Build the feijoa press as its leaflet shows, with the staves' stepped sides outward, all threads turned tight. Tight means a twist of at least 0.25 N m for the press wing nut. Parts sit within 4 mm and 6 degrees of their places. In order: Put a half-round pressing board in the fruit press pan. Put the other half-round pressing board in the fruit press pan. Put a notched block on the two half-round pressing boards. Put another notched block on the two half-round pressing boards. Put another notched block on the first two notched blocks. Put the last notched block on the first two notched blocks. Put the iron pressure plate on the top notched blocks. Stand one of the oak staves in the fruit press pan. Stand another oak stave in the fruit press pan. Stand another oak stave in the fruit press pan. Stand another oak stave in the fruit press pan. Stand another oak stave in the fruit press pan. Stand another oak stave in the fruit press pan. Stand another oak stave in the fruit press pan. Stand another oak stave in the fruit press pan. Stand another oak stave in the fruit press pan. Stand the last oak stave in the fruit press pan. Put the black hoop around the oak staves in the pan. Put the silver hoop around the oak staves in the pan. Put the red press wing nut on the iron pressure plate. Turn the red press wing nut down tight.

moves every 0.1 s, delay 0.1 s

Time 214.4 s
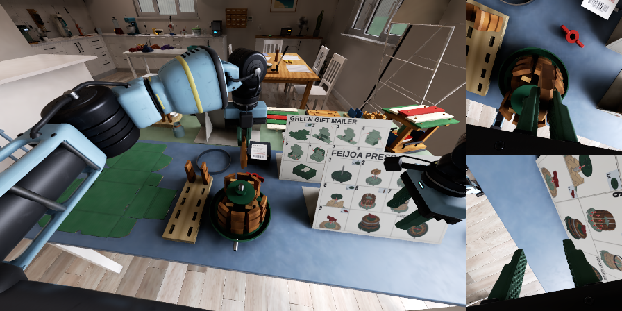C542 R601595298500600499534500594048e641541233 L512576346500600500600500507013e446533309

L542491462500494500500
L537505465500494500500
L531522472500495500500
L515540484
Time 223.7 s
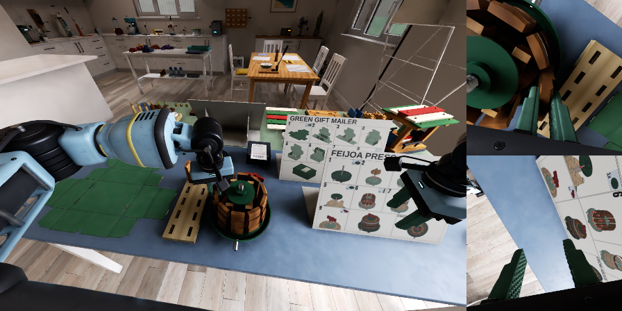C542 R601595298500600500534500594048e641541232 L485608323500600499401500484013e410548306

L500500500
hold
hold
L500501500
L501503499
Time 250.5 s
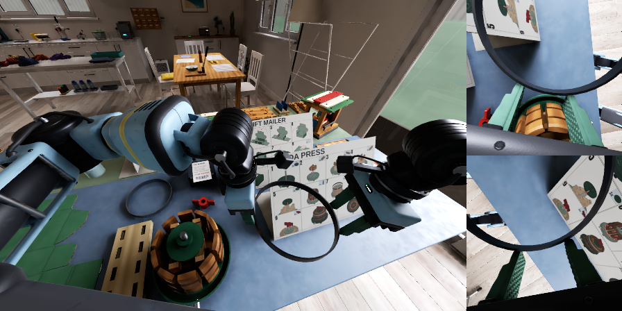C542 R559589293477597502512501599051e633538248 L510589299522598498489500401050e419545309

B491537500
B491537500
B492536499
B492534499
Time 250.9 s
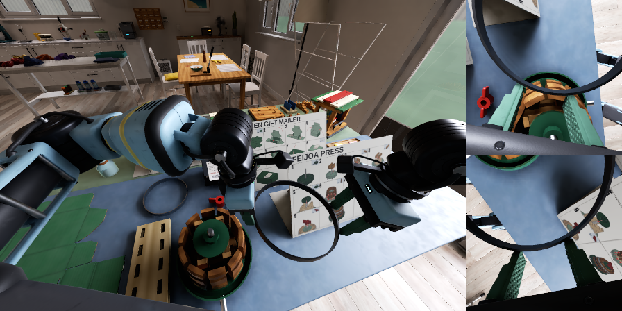C542 R559589293477597502512501599051e633538248 L510589299522598498489500401050e419545309

B493533499
B493532500
B493531500
B493529500
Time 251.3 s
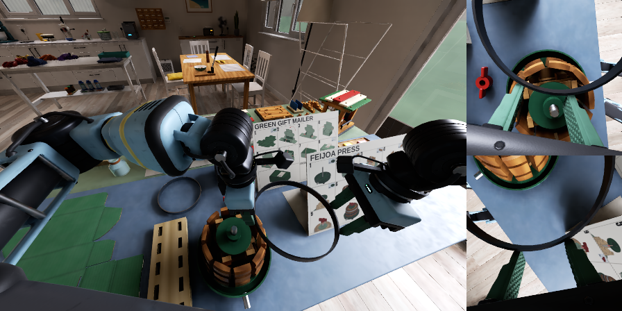C542 R559589293477597502512501599051e634538248 L510589299522598498489500401050e420545309

B494528499
B494526499
B494524500
B495522500
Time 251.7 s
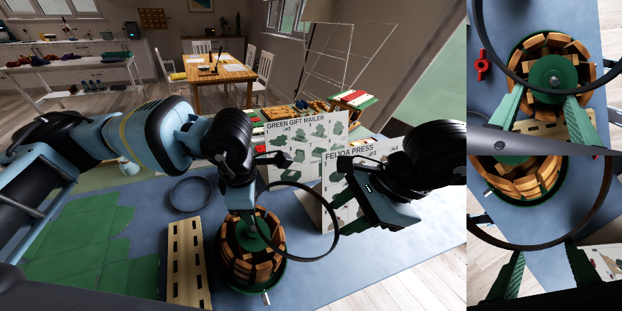C542 R559589293478597502512501599051e634538248 L510589299522598498489500401050e420545309

B495521500
B496519499
B496517500
B497515500
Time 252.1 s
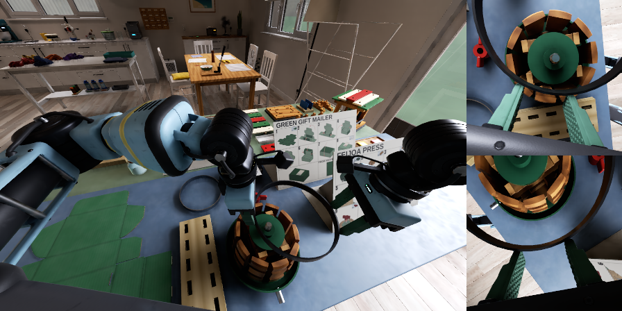C542 R559589293478597502512501599051e635538249 L510589299522598498489500401050e421545309

B497513500
B497511499
B498509500
B498508500
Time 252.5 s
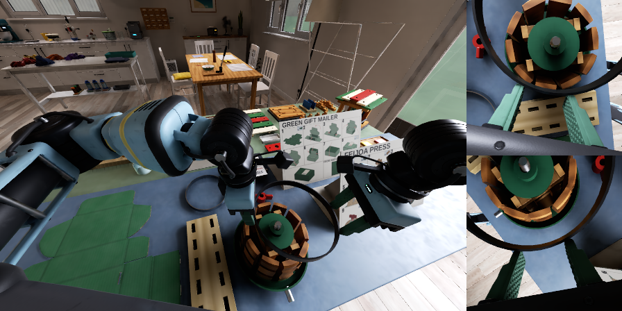C542 R559589293478597502512501599051e635538249 L510589299522598498489500401050e421545310

B499506500
hold
hold
hold
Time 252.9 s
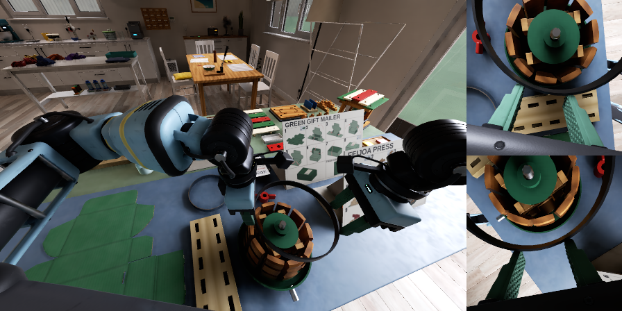C542 R559588293478597502512501599051e636538249 L510589299522597498489500401050e422545309

hold
hold
R489494501 L508493497
R488493500 L506492497
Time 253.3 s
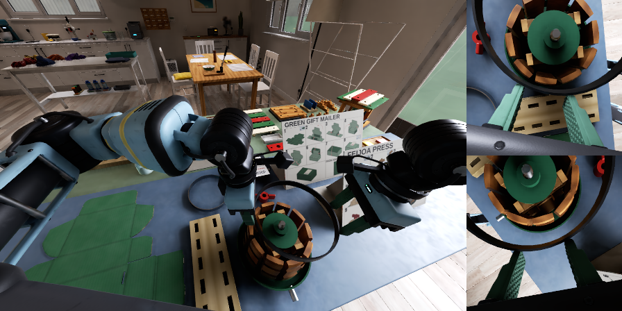C542 R559588293478597502512501599051e635538249 L510588299522598498489500401050e421545309

R483510500 L501509497
R478530500 L496530497
R480537501 L499537498
R486532501 L505532498
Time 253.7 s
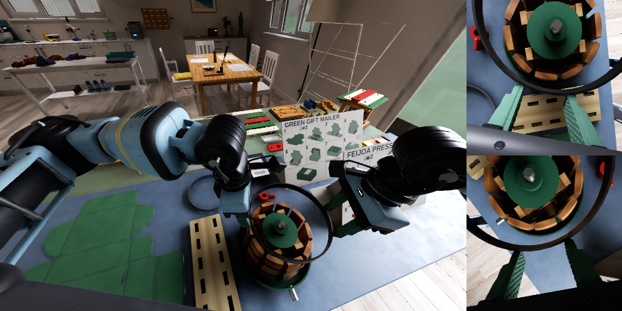C542 R555597293478597502512501599051e634542252 L506598298522597497489500401050e417550308

R490524500 L509523497
R491516500 L510515497
R490508500 L509507497
hold
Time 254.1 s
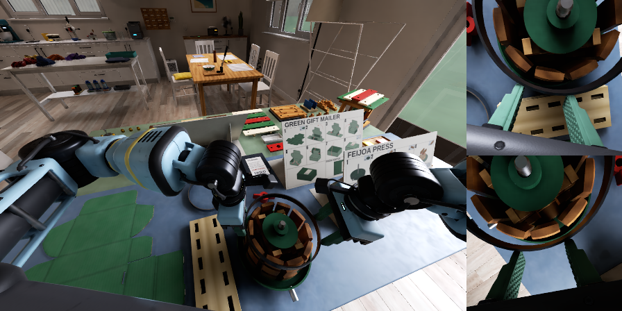C542 R555605293478597502512501599051e633545253 L505605298522598498489500401050e416555308

hold
R491499501 L510498498
L510499498
R492502501 L511502498
R493507501 L511505498
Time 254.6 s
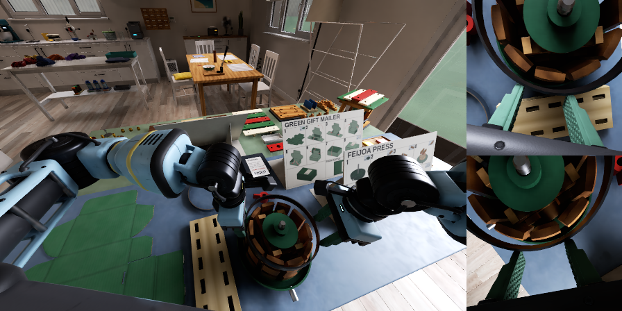C542 R555606293478597502512500599051e634546252 L506606298522598498488500401050e417555308

R492513501e500502501 L511511498
R491516501e498505503 L510515498
R491513501 L510513498
R491509501 L509509498
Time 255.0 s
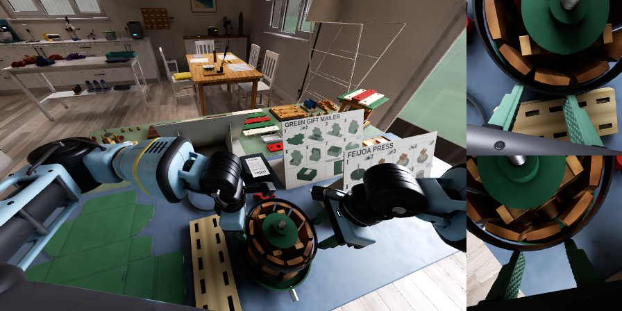C542 R556612293478597502512501599051e634547252 L506613298522598497488500401050e417559307

R491505501
hold
hold
hold
R490501500 L509500497
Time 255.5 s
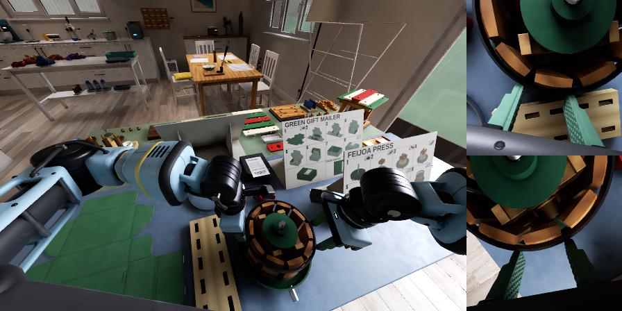C542 R556614293477597502512500599051e633548253 L506614298522597498489500401050e417560307

R490503499 L509503497
R490505500 L509504497
R490504500 L509503497
R490502500 L509501497
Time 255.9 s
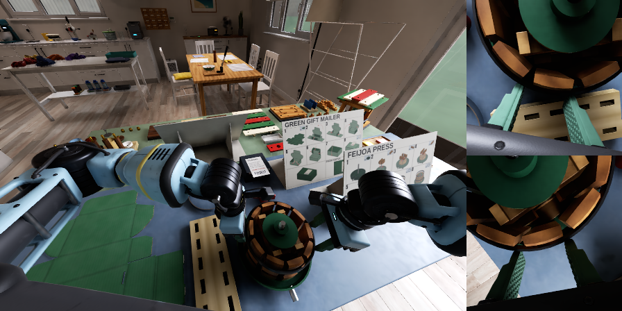C542 R555616293478597502512500599051e633549253 L506616298522597498488500401050e417561307

hold
hold
R491501501 L509501498
R491504501 L509504498
R491506501 L509506498
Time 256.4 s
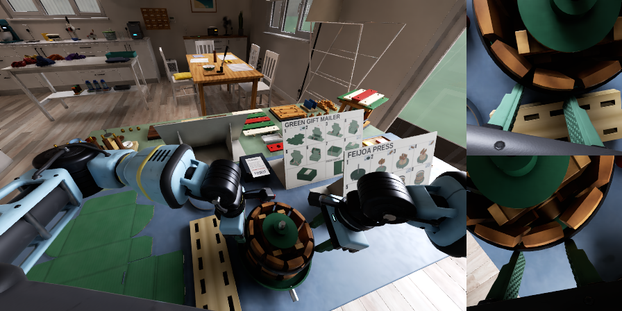C542 R555617293478597502512500599051e633550253 L506617298522597498489500401050e417562307

R490507501 L509506498
R490509500 L509508497
R491511500 L510510497
R491512501 L510512498
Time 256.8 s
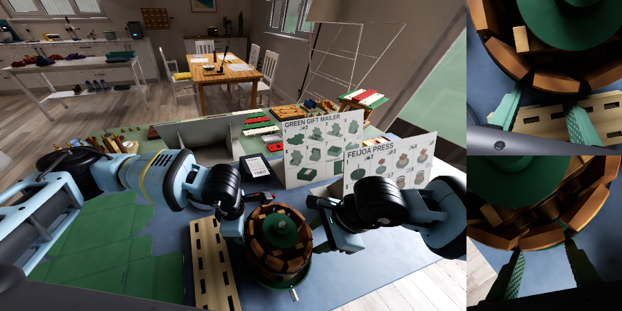C542 R555621293478597502512501599051e633552253 L506621298522597497489500401050e417564306

R491512501 L510511498
R490509501 L509508497
R490505501 L509504497
R490502501 L509501498
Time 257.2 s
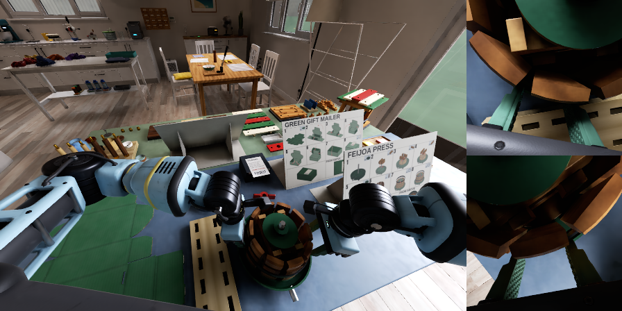C542 R555626293478597502512500599051e632554254 L506626298522597498489500401050e417567306

hold
hold
hold
R494500500 L506499498e499499500
R498500499 L502499498
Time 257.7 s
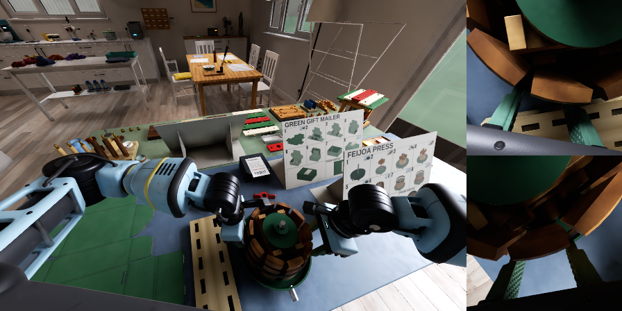C542 R555626293477597503512500599051e633554253 L506626298523597498489500401050e416566306

R502500499 L498499499
R505500499 L496499500
L496499500
L498500500
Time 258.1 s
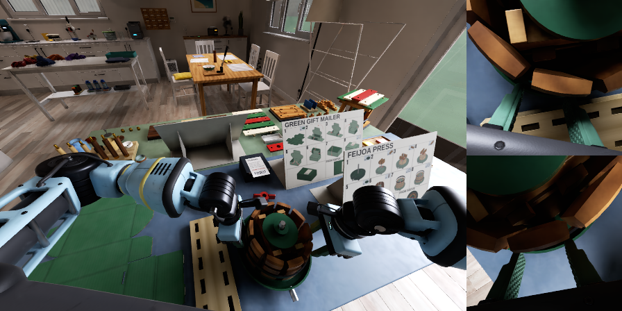C542 R557626293474597503512500599051e634554251 L505625298526597497488500401050e414566305

hold
hold
R501490500 L499490500
R500478500e502488499 L496481503
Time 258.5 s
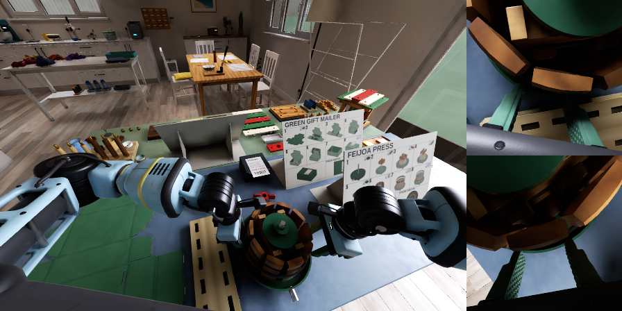C542 R557624293474597503512500599051e634553250 L504624298526597497488500401050e413565305

R499461503e501481500 L484479516
R497449508e498479504 L469485529
R492449523e490478517 L458495540
R485459539 L453506544
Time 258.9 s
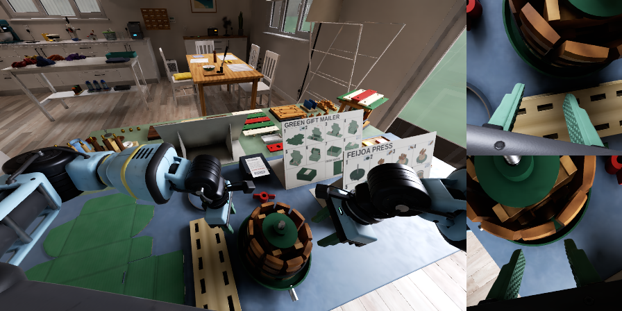C542 R554603300474597503512500599051e633545253 L490619312526597497488500401050e402560303

R478477551 L452510546
R472496556 L452511546
R466510555 L452510546
R461516552 L452510546
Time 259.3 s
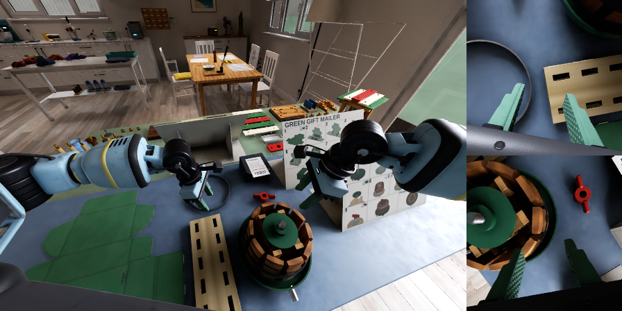C542 R542602323474597503512500599051e619544272 L470623331526597496488499401050e390560296

R456519547e450507541 L452510546501500500500
R452520542 L452511545
R448519537 L455515543e499501499
R445521532 L461521537
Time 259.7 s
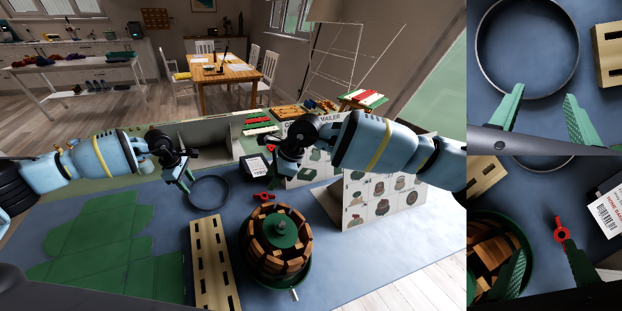C542 R524608338474597502512501599051e597547287 L452628348526596496488500401050e387561293

R445528526 L476523524
R449536519 L491521510
R459545513501501500500 L499513502
R472551508
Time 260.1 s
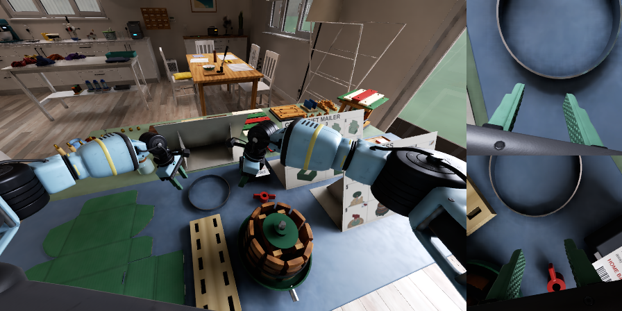C542 R502623347475597503512501599051e573556294 L445636354526597497488500401050e389564294

R485544504
R495530501
R500516500
R501507500500500500500
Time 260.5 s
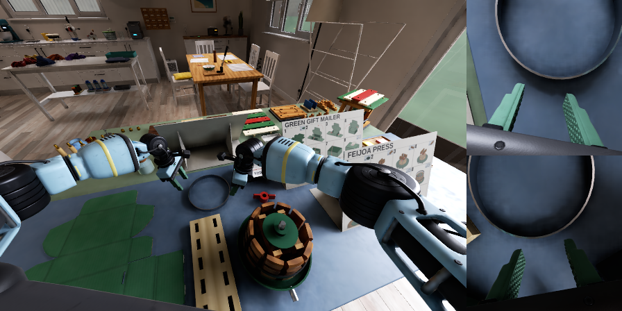C542 R498636348475597503512500599051e565564293 L445636354526597497488500401050e389564294

R500501500
hold
R500501500 L500501500
R500505500 L502505499
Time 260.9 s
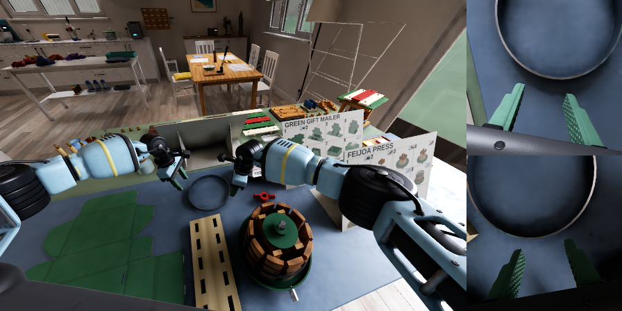C542 R498636348475597503512500599051e565564293 L445636354526597497488500401050e389564294

R500511500 L504511498
R500517500 L504518498
R500520501 L502521499
R500518501 L501518500
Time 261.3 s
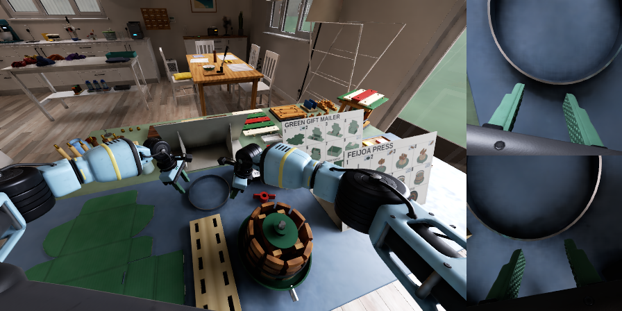C542 R498643348475597503512500599051e563568293 L447643354526597497488500401050e391567294

R500513500 L500512500
R499506500 L502506500
R497501500 L503502500
R495500501 L505500499
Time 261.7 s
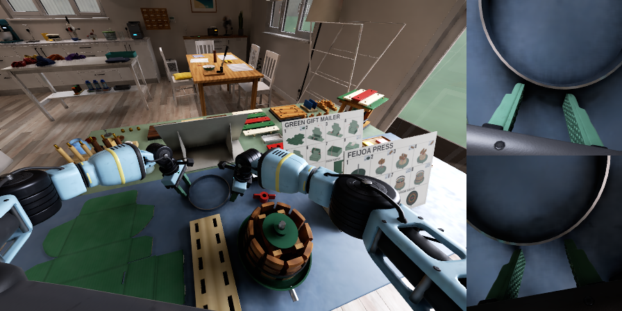C542 R498646348475597503512500599051e561570292 L448646354526597497488500401050e392569295

R493500501 L507500499
R492500501 L508500499
R491500501 L509500499
R490500500
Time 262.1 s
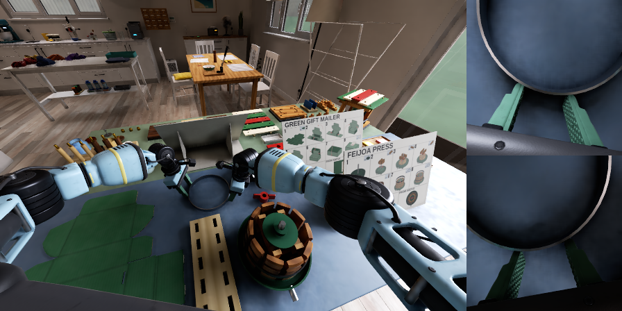C542 R496646349476597503512500599051e558570292 L449646354524597497488500401050e393569295

hold
hold
R491493500 L510493499
R491484500 L510484498
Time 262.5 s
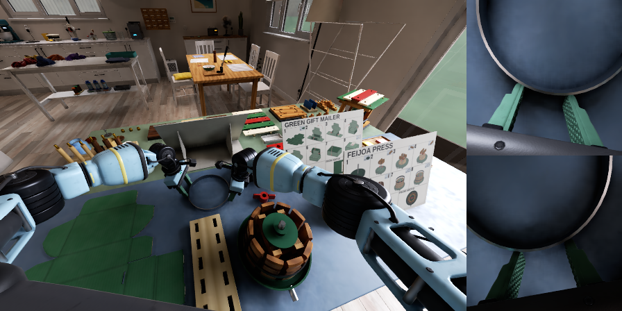C542 R497645349477597502512500599051e558569292 L449645353523597497488500401050e393569295

R492468498 L511468497
R494455495501500503500 L513457494
R499448491 L519450490
R504449486 L523450485e494478501
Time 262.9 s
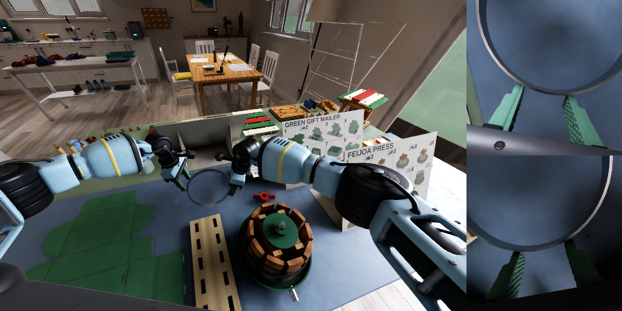C542 R498630347477597503511500599051e566560294 L451630352523597498489500401050e389562295

R510452481 L529453480e496479502
R515456476e539473496 L534457475
R519463471e542476492 L539464470
R522467469 L542467467
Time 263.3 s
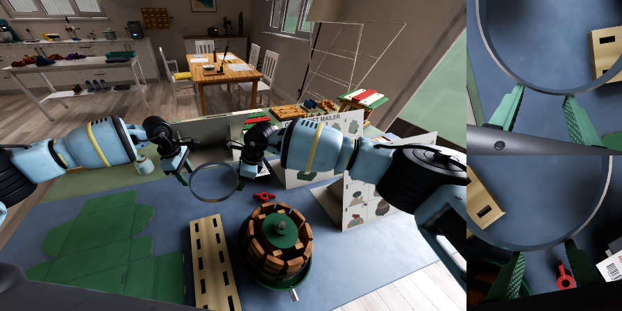C542 R510611336478597503511499599051e583549292 L462611341523597498489500401050e388553295

R524472467 L544473465
R525472467 L544473465
R526474466 L545475464499501496500
R526475465 L545475463
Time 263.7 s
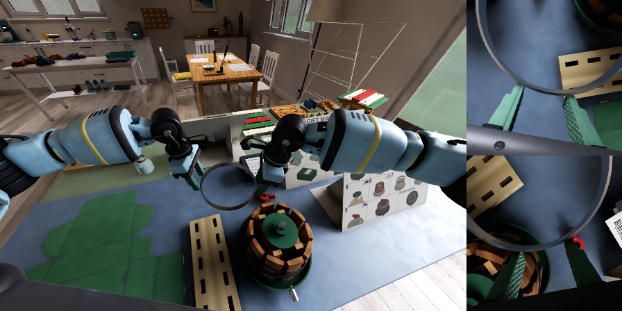C542 R522602324478597503511500599051e602542284 L475602329523597498489500401050e392550298

R526475466 L545475463
R526475466e535488472 L544475464
R526475466e534488469 L544475464
R526476466e532491467 L545476463
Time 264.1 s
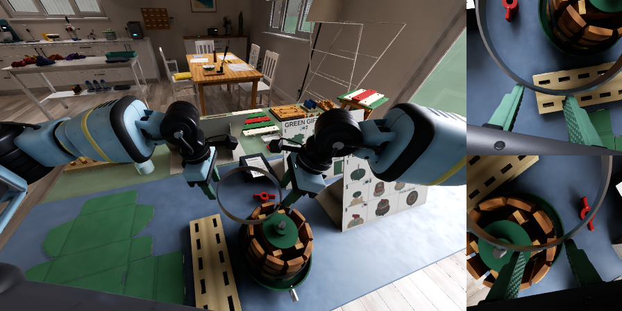C542 R539591308477597503511500599051e618537272 L492591313522597497489500401050e401545303

R527482465 L546481463
R527491466 L545490463
R520512472 L538511470e530503509
R511531481 L530530479
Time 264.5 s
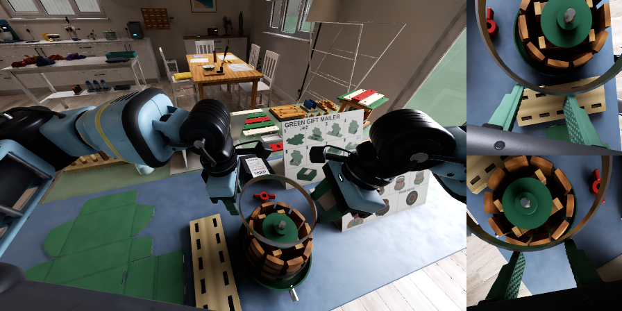C542 R551589296477597503511500599051e631538257 L504590301522597498489500401050e414542308

R501537491500501503500 L520537488
R494532497e502512498 L513531495
R491523500 L510523497
R491515500 L509515497
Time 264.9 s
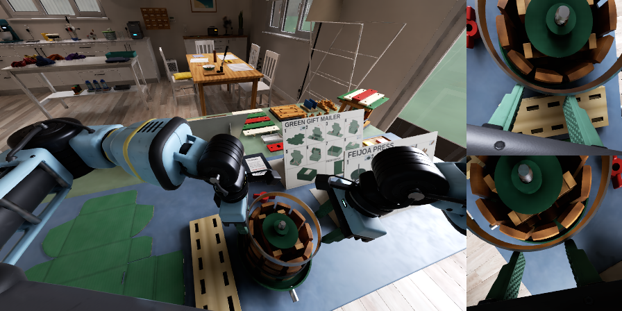C542 R554604293478598502511500599051e633543253 L507604298522597497488500401050e418549308

R491508500 L509507497
hold
hold
hold
R491502501 L510501498
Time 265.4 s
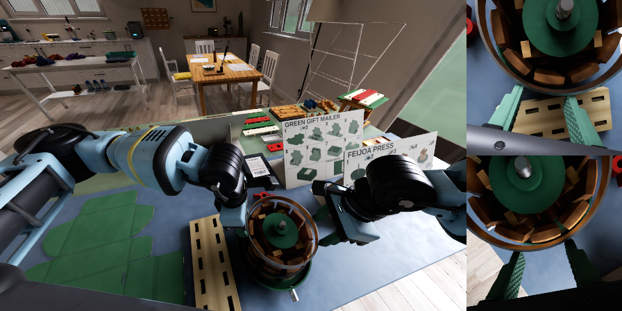C542 R554605293478598503511500599051e633544253 L507606298522597497488500401050e417550308

R492506502 L510505499
R492509501 L510508499
R491510501 L510510498
R491513501 L510512498
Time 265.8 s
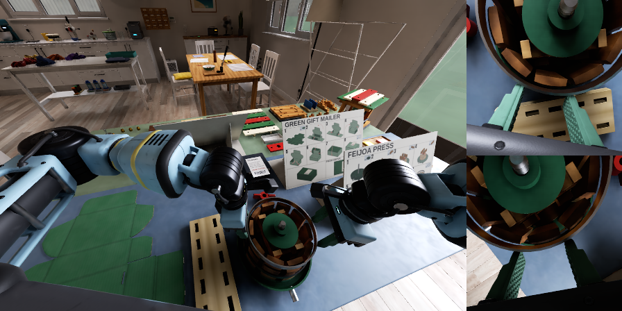C542 R554610293478598502511500599051e633546254 L507610298522597497488500401050e418553308

R491514501 L510513498
R491512501 L510511498
R491508501 L509507498
L509503498
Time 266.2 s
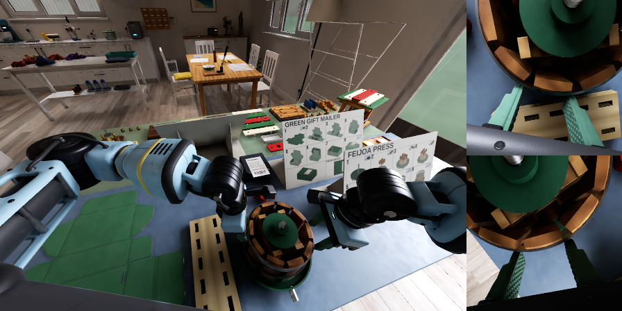C542 R554615293478598502511500599051e633549254 L507615298523597497488500401050e418556308

hold
hold
R494499500 L506499498
R498499499 L502499498
R502499499 L498499499
